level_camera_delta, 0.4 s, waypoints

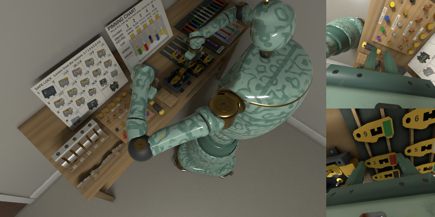R 215 1059 849, 0 100 0, 67 0 75, 79. L -54 903 493, -1 100 0, -87 0 50, 20. Base. Camera 1950, 4 89 45, 100 -4 0

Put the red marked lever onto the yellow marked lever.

R479464475501498499491 L500500500
